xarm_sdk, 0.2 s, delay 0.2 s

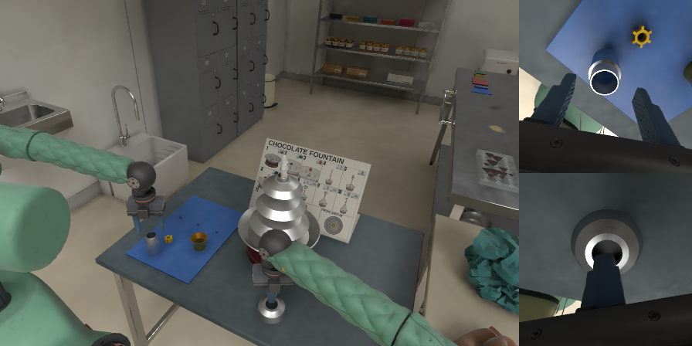R 540 -250 54, 2 1 -100, 50 -87 0, 0. L 548 204 114, -1 0 -100, 51 -86 0, 64. Base. Camera -51 -490 885, 76 37 -54, 46 -89 3
right.set_servo_cartesian([540.3, -249.8, 53.7, 179.8, -1.0, 30.0])
right.set_gripper_position(0)
left.set_servo_cartesian([548.1, 204.2, 113.6, -179.7, 0.5, 30.6])
left.set_gripper_position(491)
base.move(0.0, 0.0, 0.0)

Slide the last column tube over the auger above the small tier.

right.set_servo_cartesian([540.2, -250.1, 53.7, 179.9, -1.1, 30.0])
right.set_gripper_position(3)
left.set_servo_cartesian([547.8, 205.4, 71.4, -180.1, 0.4, 30.1])
